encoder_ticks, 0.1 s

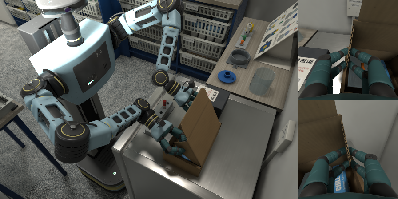R joints 100 24 -119 114 -164 92 37, 579 -95 122, 95 -20 -26, -24 -96 -15, 0, tips 19 -10 130, 19 4 130, -19 10 129, -19 -4 129. L joints 123 23 -133 119 -145 68 35, 576 105 128, 89 7 -46, 10 -99 5, 0, tips 19 10 129, 19 -5 129, -19 -10 130, -19 4 130. Torso joints 645. Base. Camera 701 -459 855, -37 53 -76, 85 52 -5
3186,2318,697,3341,186,3094,2467,0,19,-10,130,19,4,130,-19,10,129,-19,-4,129,3444,2313,534,3397,403,2822,2446,0,19,10,129,19,-5,129,-19,-10,130,-19,4,130,645,0,0,2048

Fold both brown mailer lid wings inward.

3192,2285,669,3323,188,3132,2517,0,19,-6,128,19,-17,115,-19,-2,124,-19,13,119,3440,2314,521,3409,366,2831,2457,1,19,8,128,19,13,119,-19,2,124,-19,-15,119,644,0,0,2048
